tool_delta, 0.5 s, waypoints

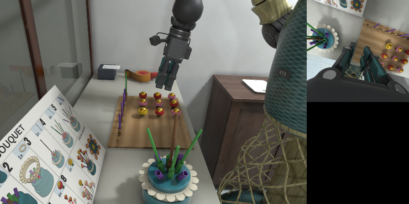R 52 258 662, -21 98 -2, -4 1 100, 26. Base. Camera 1324, 3 45 89, 100 -6 0

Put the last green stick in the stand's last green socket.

R567688537498487500500 B500500500
